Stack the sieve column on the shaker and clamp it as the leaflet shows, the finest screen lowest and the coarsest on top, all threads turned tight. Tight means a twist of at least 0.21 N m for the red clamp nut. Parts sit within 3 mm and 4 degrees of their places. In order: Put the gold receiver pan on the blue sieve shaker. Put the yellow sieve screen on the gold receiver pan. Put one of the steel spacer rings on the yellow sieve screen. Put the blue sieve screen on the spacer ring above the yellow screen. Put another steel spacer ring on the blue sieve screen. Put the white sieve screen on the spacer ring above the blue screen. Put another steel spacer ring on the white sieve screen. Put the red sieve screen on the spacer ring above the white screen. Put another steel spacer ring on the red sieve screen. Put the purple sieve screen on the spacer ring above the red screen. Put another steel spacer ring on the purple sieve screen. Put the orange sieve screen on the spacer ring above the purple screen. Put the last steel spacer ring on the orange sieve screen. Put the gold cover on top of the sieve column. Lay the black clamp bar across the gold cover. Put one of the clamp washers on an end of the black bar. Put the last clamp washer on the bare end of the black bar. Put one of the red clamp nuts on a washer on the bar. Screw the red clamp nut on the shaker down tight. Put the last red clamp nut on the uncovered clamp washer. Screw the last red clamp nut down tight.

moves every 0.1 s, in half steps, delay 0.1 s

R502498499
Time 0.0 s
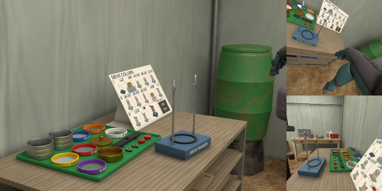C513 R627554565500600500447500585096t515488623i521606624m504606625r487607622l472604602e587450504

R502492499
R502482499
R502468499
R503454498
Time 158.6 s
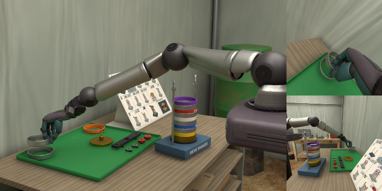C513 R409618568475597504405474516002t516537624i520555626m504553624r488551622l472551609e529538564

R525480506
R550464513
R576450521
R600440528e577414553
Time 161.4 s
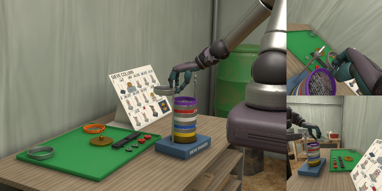C513 R537575597472595510407470522002t515536624i521555626m504553624r487552622l472551609e624471548

R593508454e491462437
R565508464e479470456
R544508475e481480474
Re488490487
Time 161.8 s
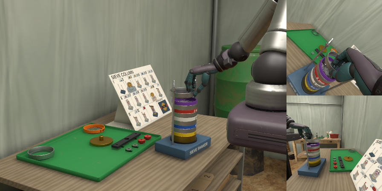C513 R549576590472595510407470523002t515536624i522554626m504553624r488552622l472551609e622466540

R511504494t498506498i499495498r500498499
hold
hold
Rt499507498
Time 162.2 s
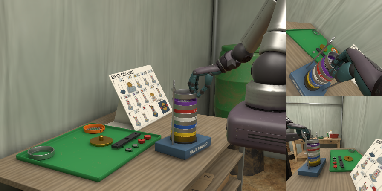C513 R551577590472595510407470523003t515536624i521554626m504553624r487552622l472551609e622465539

hold
hold
hold
R499500498
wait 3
R499504498498500504500
R499508498496500505500e499506516
R500512500496500505500e496508518
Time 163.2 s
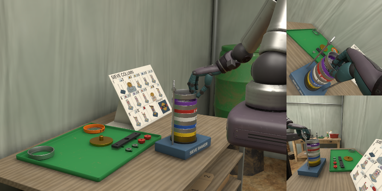C513 R550578590471595509407470523003t515536624i521554626m504553624r487552622l472551609e622466540

R500514500e492506519
R500514500
R502512499
R502508499
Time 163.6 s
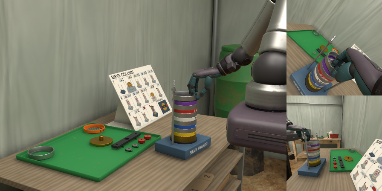C513 R550580590469595508408468523003t515536624i521554626m504553624r487552622l472551609e621467542

hold
hold
hold
Rt500505499i500496499
Rt500502500i500499500r500499500
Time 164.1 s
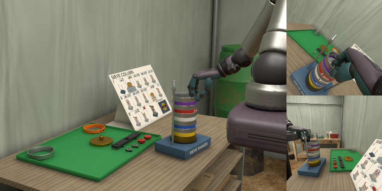C513 R550581590469595508408468523003t515536624i521554626m504553624r487552622l472551609e622468544

Rt500499500i500501500m500501500r500501500l500501500
Rt500497500i500503500m500504500r500503500l500504500
Rt500495499i500505499m500506500r500505500l499505500
R499500498t500494500i500509499m500508501r500509499l500510500
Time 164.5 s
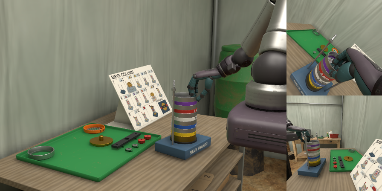C513 R550581590469595508408468523009t515533624i521558626m504556624r487555622l472554609e622468544

Rt500498500i500506499m500506501r500509500l501508500
Ri500503500m500504501r500506500l501508500
Rr500502500
hold
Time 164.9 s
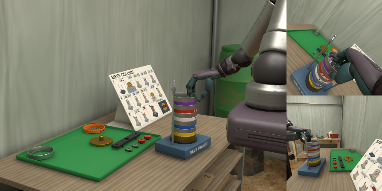C513 R550581590469595508408468523018t515530624i521564625m504562625r487564622l473564609e622468544

Ri500499500
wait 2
R502486499
R500472500
R494458502
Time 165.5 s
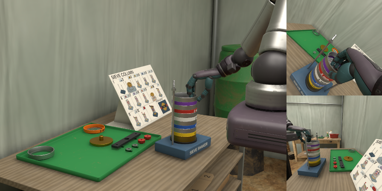C513 R550579590469595508408468523017t515531624i521563625m504562625r487563621l472565609e621466542

R482450506
R453454517500504500500
R423462530500510500500e470494503
R394476542500520500500e477508530
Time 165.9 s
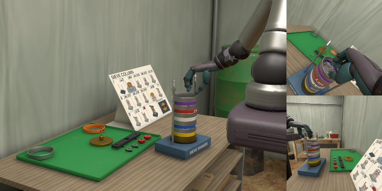C513 R546573591470595508408469524017t515531624i521563625m504562625r487563621l472565609e616463538

R377486549500528500500
R373496550500532500500
R375502546500532500500e447522562
R378508544498532501500
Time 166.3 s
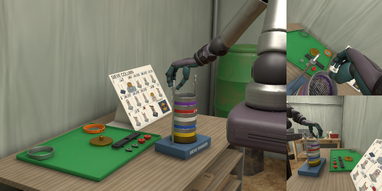C513 R525571601471595513414468539017t515531624i521563625m504563625r487563621l472565609e611466547

R381512544500532500500e372504533
R377514546500532500500e352504518
R374514552502534499500e338508506
R372514553502534499500e331514494
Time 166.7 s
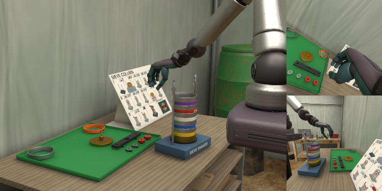C513 R505573608474595517422469554017t515531624i521563625m504563625r487563621l472565609e590468552

R372514553502534499500
R374514552502532499500
R374512552503532500500
R380508547504526499500
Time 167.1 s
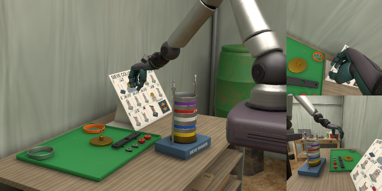C513 R485576617478595520432470567017t515531624i521563625m504563625r487563621l472565609e563472549

R393508540504518499500
R414506532
R441506524
R465504516
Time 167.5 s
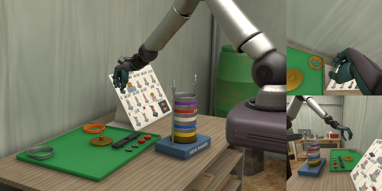C513 R470577623480595523437469572017t515531624i521563625m504563625r487563621l472565609e546479544

R484502509501502502500
hold
hold
hold
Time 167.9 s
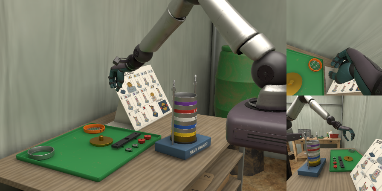C513 R468578624479595524438469572017t515531624i521563625m504563625r487563621l472565609e543481543

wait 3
R503498500
R506498501
hold
hold
R502498499
hold
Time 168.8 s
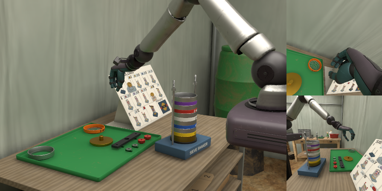C513 R468578624479595524438469572017t515531624i521563625m504563625r487563621l472565609e544481543

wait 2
R503508500e498512501
R503524500e498528501
R503544500e500546503
R502560499e498558504
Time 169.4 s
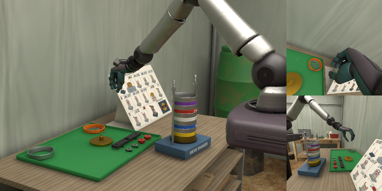C513 R468581624479595524438469572017t515531624i521563625m504563625r487563621l472565609e543484544

R502566499e496564505
R502562499e497562502
R502556499e498560501
R502544499e502554496
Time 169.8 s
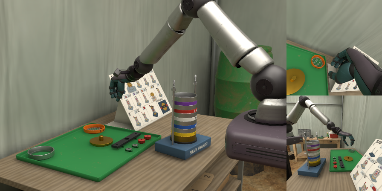C513 R468591624479595524438469572017t515531624i521563625m504563625r487563621l472565609e543494544

R502528499e502538496
hold
hold
hold
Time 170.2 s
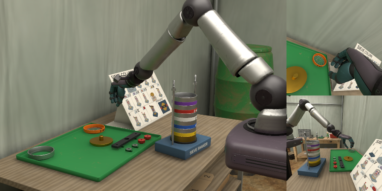C513 R468595624479595524438469572017t515531624i521563625m504563625r487563621l472565609e544498543

hold
R494506505t500499500i500502500m500502500r500502500l500502500
R483514510500502500500
R463534520498510497500r500501500
R444556532494520495500
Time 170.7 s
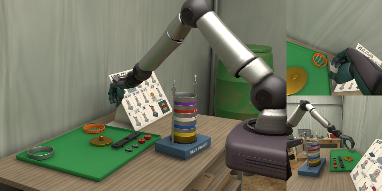C513 R466597626480595524439469573020t515530624i521564625m504564625r487565621l472567609e540501543

R424576539491528494500
R414586542490534493500
R407588539491538494500
R405588536491538494500
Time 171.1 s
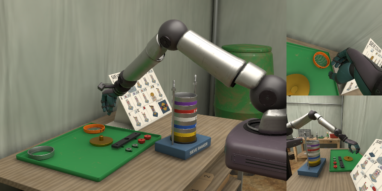C513 R454610634488597520452477585020t515530624i521565625m504564625r487565621l472567609e519525536

R412582529494530495500
R428574521495522496500
R451560514
R472542509
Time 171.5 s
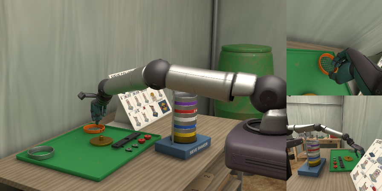C513 R442621638493598518464481591020t515530624i521565625m504564625r487565621l472567609e513549537

R485524504
R494510502500500500500
hold
hold
